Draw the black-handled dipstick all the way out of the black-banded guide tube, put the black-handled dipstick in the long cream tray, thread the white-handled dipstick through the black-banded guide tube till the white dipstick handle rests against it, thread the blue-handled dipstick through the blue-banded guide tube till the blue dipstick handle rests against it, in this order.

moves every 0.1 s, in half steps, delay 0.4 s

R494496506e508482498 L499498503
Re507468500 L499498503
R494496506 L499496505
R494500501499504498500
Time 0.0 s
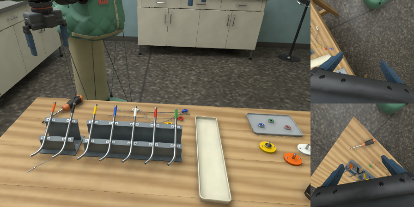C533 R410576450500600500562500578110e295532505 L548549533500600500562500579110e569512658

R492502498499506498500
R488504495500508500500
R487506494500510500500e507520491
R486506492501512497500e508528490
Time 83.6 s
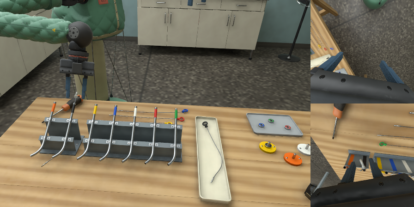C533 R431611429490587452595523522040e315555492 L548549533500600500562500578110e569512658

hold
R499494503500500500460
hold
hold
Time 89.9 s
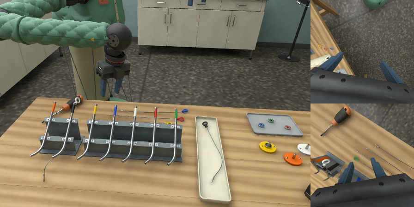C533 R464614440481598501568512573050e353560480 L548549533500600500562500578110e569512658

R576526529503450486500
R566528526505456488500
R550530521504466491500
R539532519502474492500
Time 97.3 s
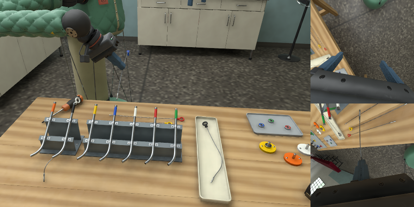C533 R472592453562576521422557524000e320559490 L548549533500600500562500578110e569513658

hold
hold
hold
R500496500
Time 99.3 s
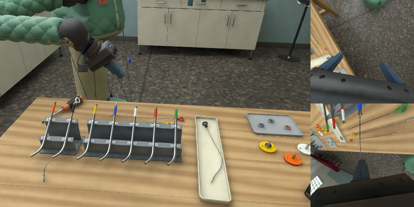C533 R472597443562576519422560519000e323561489 L548549533500600500562500578110e569512658

R497510472507502500500
R499510470507502500500
R500510472507502500500
R500508472509502499500
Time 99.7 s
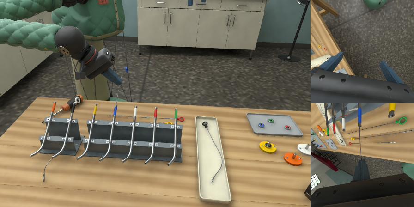C533 R470602438563575520422561515000e324562489 L548549533500600500562500579110e569512658

R499508470512504500500
R499510470513504502500
R500510472515504502500
R499508475514504501500
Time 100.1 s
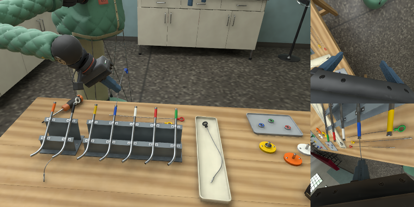C533 R470605431563574523423560520000e328565487 L548549533500600500562500578110e569512658

R498508478512502500500
R499506482507502500500
R498502489
hold
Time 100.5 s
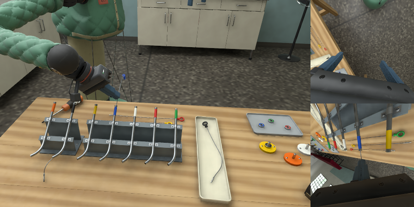C533 R470608424563571530423557528000e334567486 L548549533500600500562500578110e569512658

hold
R499496503
hold
hold
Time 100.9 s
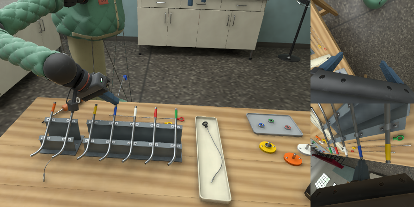C533 R469610420564570532423556532000e336569485 L548549533500600500562500578110e569512658

hold
hold
hold
hold
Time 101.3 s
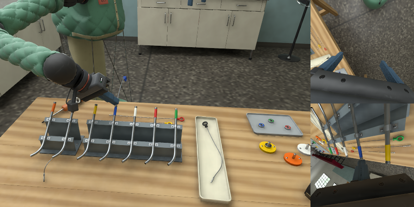C533 R469610420564570532423556532000e336569485 L548549533500600500562500579110e569512658

R499494503500500500520
hold
hold
hold
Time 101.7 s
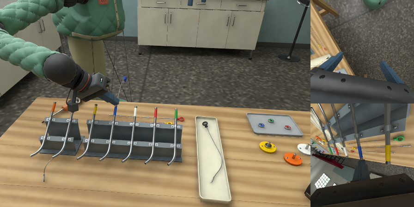C533 R469610420564570532423556532000e336569485 L548549533500600500562500579110e569512658

hold
hold
R501498506498498501500
R502498511493498504500
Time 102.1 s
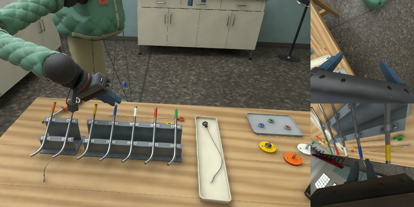C533 R469609420564570532423556532020e337569485 L548549533500600500562500578110e569512658

R502500520483498510500e510492497
R502500531474498515500
R506500541466498520500
R504504546459496525500
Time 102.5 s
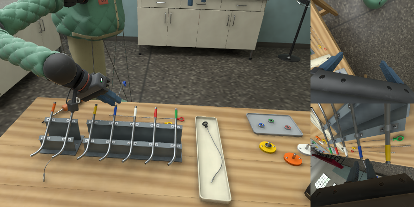C533 R470610421563571532422555530020e337568485 L548549533500600500562500578110e569512658

R506504545460496524500
R506502541462496522500
R505500532472498519500
R503498524480498514500
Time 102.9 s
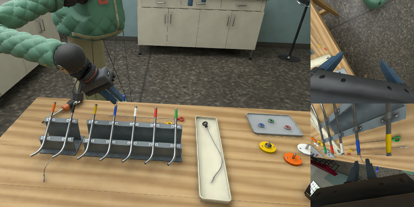C533 R471611427553583517415550518020e333564486 L548549534500600500562500579110e569512658

R501498513488498507500
hold
R498496504
hold
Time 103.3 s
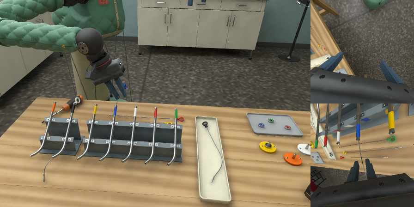C533 R472612435539592496408539505020e333562485 L548549533500600500562500578110e569512658

hold
R500496504
hold
hold
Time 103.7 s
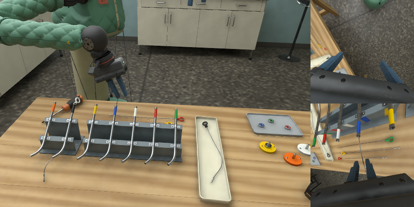C533 R472612435537593493407537503020e333562485 L548549533500600500562500578110e569512658

hold
R499496503500500500480
hold
hold
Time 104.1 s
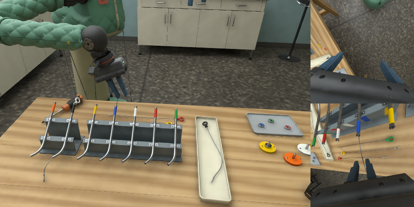C533 R472612436537593494407537503020e333562485 L548549533500600500562500579110e569512658

hold
hold
hold
hold
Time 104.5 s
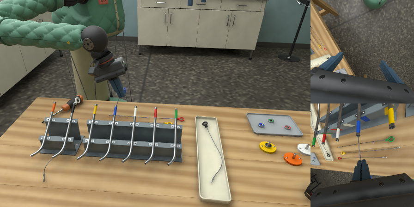C533 R472612436537593494407537503000e333562485 L548549533500600500562500578110e569512658

R500494500
R499492498504500500500
R499490494509500499500
R497490488516500500500
R496488481521500499500
R498488480521500499500
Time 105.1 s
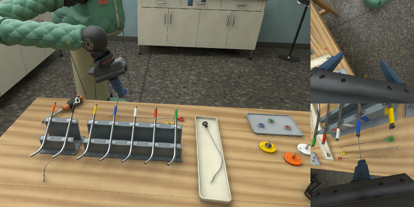C533 R472612435537593494407537503000e333562485 L548549533500600500562500578110e569512658

R498488480520500498500e541508490
R497492479522502498500e539504491
R497494479522502498500e545510490
R498496480522500498500
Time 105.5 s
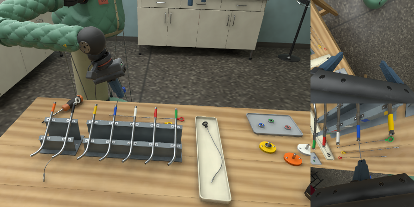C533 R471611432538592506408537508000e337563484 L548549533500600500562500578110e569512658

R497498479521500499500
R497502479519500500500
R498502485513500499500
R498500492506500499500
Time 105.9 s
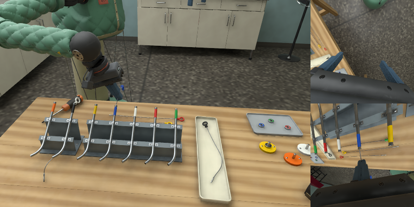C533 R471610427539590520408537515000e342564483 L548549533500600500562500579110e569512658

R499498498
hold
R499496503
hold
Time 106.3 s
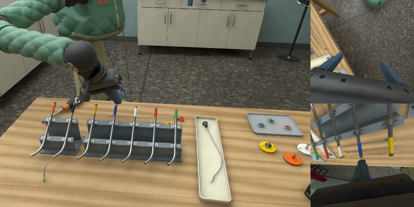C533 R470611422540586531408535519000e346565482 L548549533500600500562500578110e569512658

hold
hold
hold
hold
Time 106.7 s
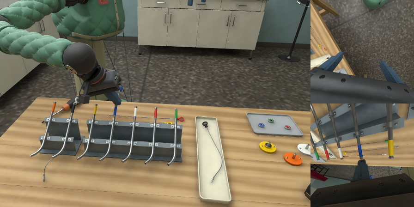C533 R470611422540586532408535519000e347566482 L548549533500600500562500579110e569512658

R499496503501500502520
hold
R499496503500500500500
hold
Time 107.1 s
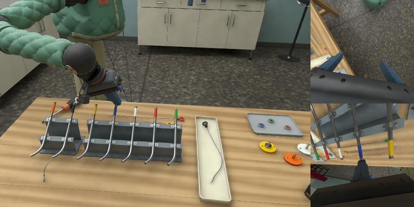C533 R470611422540586532408535519000e347566482 L548549533500600500562500579110e569512658

R499494503
R502494511497500499500
R502494520493502500500
R502492534487502501500
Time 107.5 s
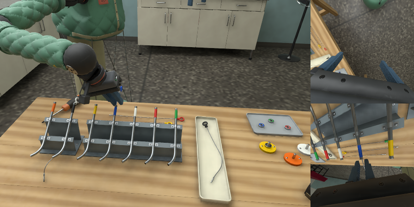C533 R470611422539586532408535519020e347566482 L548549533500600500562500578110e569512658

R502488543482502501500
R504488549480502502500
R506488550480502502500
R504490537484502500500
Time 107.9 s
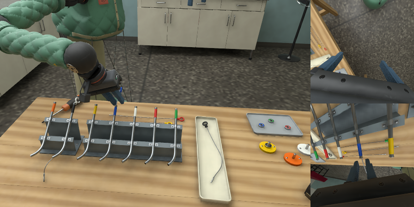C533 R471611424539587529408535519020e344565483 L548549533500600500562500578110e569512658

R501492525490502499500
R500496512496502500500
R500496504
hold
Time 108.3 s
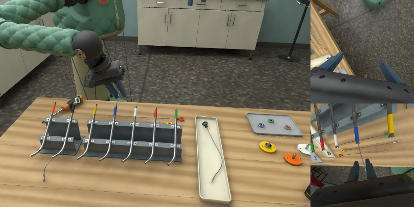C533 R472610434538591515408536515020e337563484 L548549534500600500562500579110e569512658

hold
R498494504500500500480
hold
R499496503
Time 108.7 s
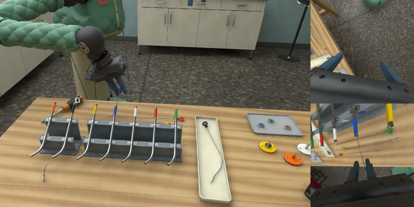C533 R472609436538592512408537515020e336563484 L548549533500600500562500578110e569512658

hold
hold
hold
hold
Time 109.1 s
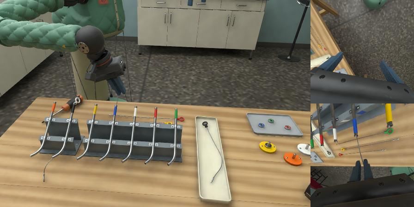C533 R472609436538592512408537515000e336563485 L548549533500600500562500578110e569512658

R500494500502500499500
R498494497504500500500
R497494490507498500500
R497494483509498499500e534506491
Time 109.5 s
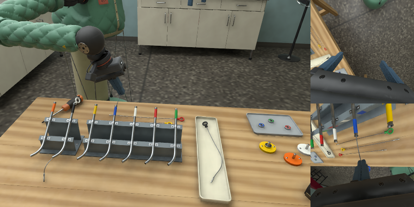C533 R472609436538592512408537515000e336563485 L548549533500600500562500579110e569512658

R498494480512500497500e534504491
R497496479515500498500
R497498479513498499500
R498498480513498499500
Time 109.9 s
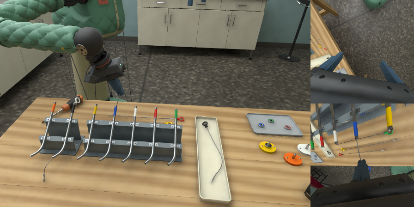C533 R472609433539591517408536516000e338563484 L548549533500600500562500578110e569512658

R497498479513500499500
R497500479513500499500
R498504480512500500500
R497504483509500499500
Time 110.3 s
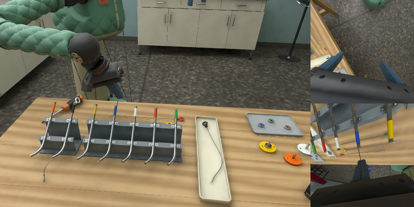C533 R471609428539588527408535519000e342564483 L548549533500600500562500578110e569512658

R498502489506500499500
R499500494
R499498498
hold
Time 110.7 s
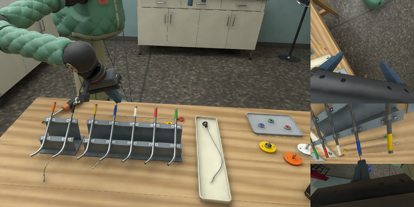C533 R470610423540585535409534522000e347566482 L548549533500600500562500578110e569512658

hold
hold
R499496503500500500534
hold
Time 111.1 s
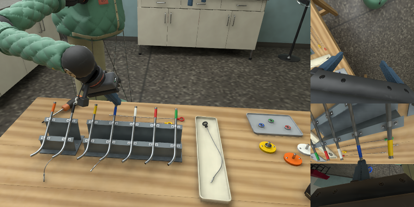C533 R470611422540584536409534522000e348566482 L548549533500600500562500579110e569512658

hold
R499494503
hold
hold
hold
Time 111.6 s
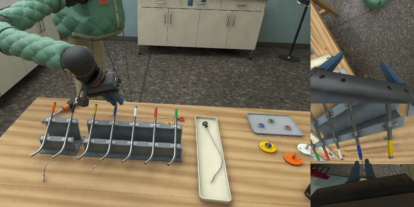C533 R470611422540584536409534522034e348566482 L548549533500600500562500578110e569512658

hold
R499496505497496507510
R499496510492492514500
R498496515488488526500
R494496522484484535500
R495494526481480542500
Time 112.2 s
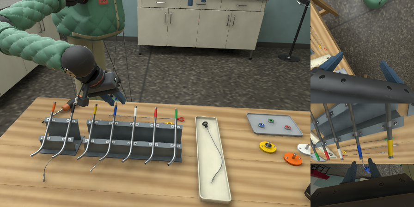C533 R470611422540584536408534522034e349566482 L548549533500600500562500578110e569512658

R492498526478478546500e567478491
R491500524478478546500e569482491
R490500522481480542500e566490493
R491500517486486532500
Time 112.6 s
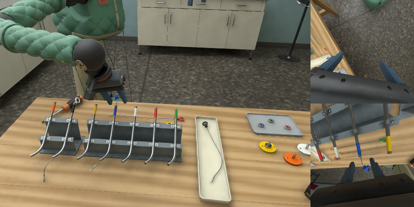C533 R470611425518593531402515510044e355563480 L548549533500600500562500578110e569512658

R494500513492492521500
R495498508495496512500
R499496505498498504500
hold
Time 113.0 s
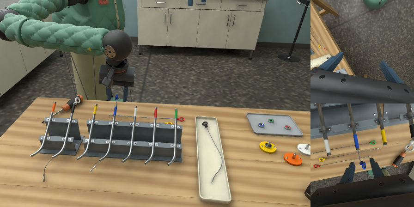C533 R468612429484597517401485495044e364559479 L548549533500600500562500578110e569512658

hold
R501496502500500500460
R501496502500500500460
R499496503500500500460
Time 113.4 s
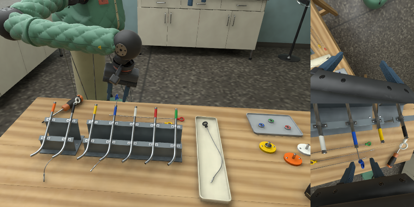C533 R467612430477596514403478493044e365559479 L548549533500600500562500579110e569512658

R499496503500500500471
hold
R500494504
hold
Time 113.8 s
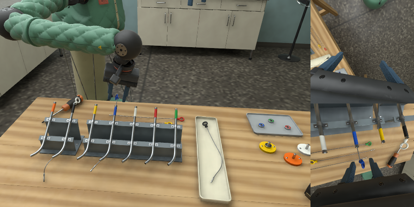C533 R467613430477596514403478493019e365559479 L548549533500600500562500579110e569512658

hold
R499496503
hold
hold
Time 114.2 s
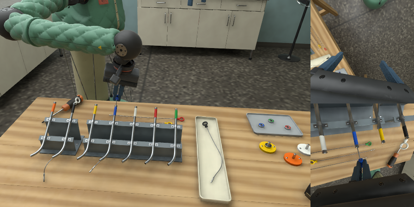C533 R467612430477596514403478493005e365559479 L548549533500600500562500578110e569512658

R498496501502500499500
R499498498504502500500
R500500493510502501500
R503500489514502501500
R501500486517504501500
R500500484517504501500
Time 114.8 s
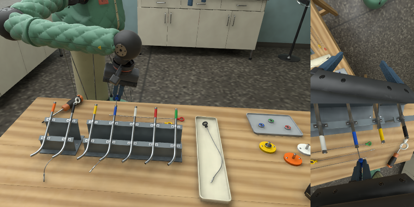C533 R467613430477596516403478493005e366559479 L548549533500600500562500578110e569512658

R501500486515504502500
R501500490513504502500
R501498495510502501500
R498498497507502500500
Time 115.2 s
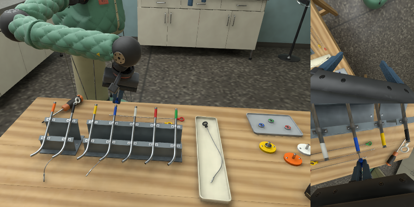C533 R468613426477593528403478493005e372560479 L548549533500600500562500578110e569512658

R498498497e539502500
R498498497503500501500e538496501
Re533496501
hold
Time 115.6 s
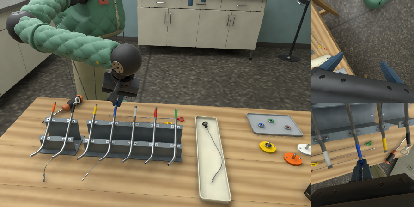C533 R468614424477590536403478493005e376561479 L548549533500600500562500578110e569512658

R500496496
hold
R499496503500500500500
hold
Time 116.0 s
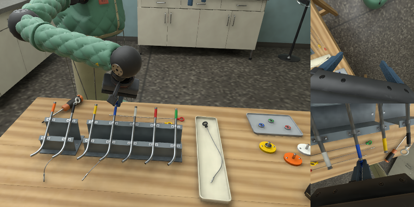C533 R468614424477589538403478493005e377560479 L548549534500600500562500579110e569512657

hold
R499494503
hold
R499494505500500500500
hold
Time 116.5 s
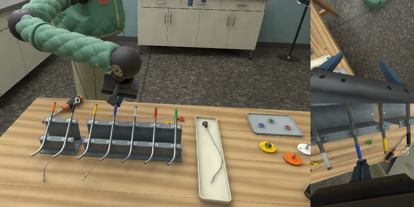C533 R468614424476589539403478493005e377560479 L548549533500600500562500578110e569512657

hold
hold
R500496504500500500537
hold
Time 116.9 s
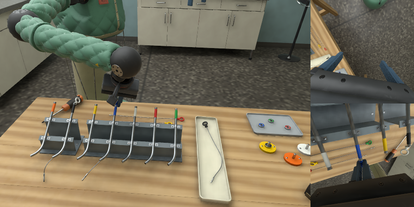C533 R468614425477589539403478493005e377560479 L548549533500600500562500578110e569512658

R499496503
hold
hold
hold
hold
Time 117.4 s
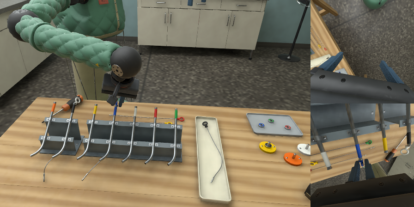C533 R468614425476589539403478493037e377560479 L548549533500600500562500578110e569512658

hold
R502492499497500499500
R502486496496500500500
R503476498e533488501
R505468501e532476502
R507456508499500498500e526472501
R506444515e523470500
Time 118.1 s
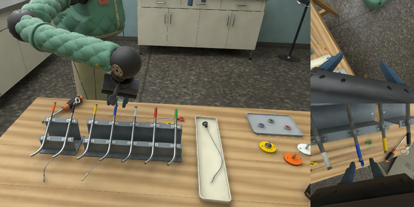C533 R468614424477589538403478493042e378559479 L548549533500600500562500578110e569512658

R506430522e523456500 Le497510483
R507420528e522444501
R507410535e514442503
R506408541e512436505
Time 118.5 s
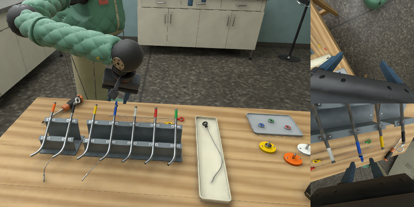C533 R469607424477590537403478493042e377552478 L548549533500600500562500578110e569513658

R502410543e512436505
R501416541e513442506
R503432536e516456507
R503446528e524466505
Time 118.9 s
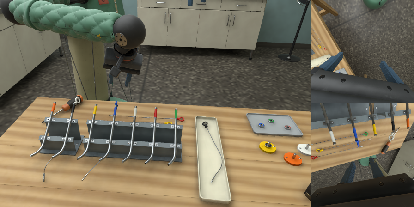C533 R471590430477590537403478493042e375538479 L548549533500600500562500578110e569512658

R501462521e521480504
R499474514e524486502
R501486509
hold
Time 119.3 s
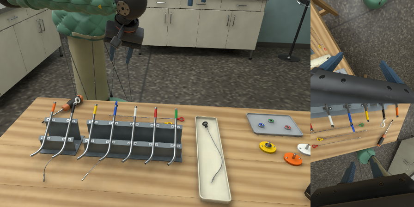C533 R472575438477590537403478493042e372527480 L548549534500600500562500579110e569512658

hold
R498496504
hold
hold
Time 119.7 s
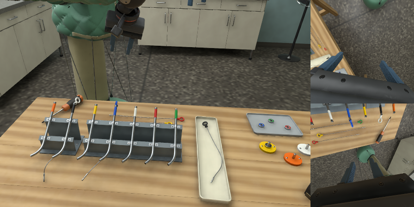C533 R472571440477590537403478493042e372524481 L548549533500600500562500578110e569512658

hold
hold
hold
hold
